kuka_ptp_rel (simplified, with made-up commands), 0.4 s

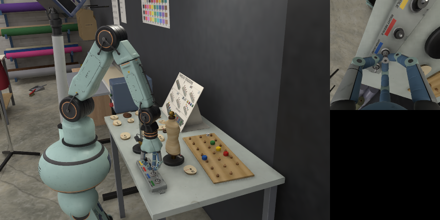R joints 42 26 131 7 20 -49, 263 -246 66, -1 0 -100, 100 -1 -1, 12, tips 0 -14 146, 13 8 146, -11 7 146. Torso joints 321. Base. Camera -75 -1384 782, 32 88 -35, 93 -35 -5

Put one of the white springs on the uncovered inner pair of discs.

PTP_REL {A1 -0.03, A2 0.39, A3 0.02, A4 0.13, A5 -0.41, A6 -0.12}
GRIP(0.1)
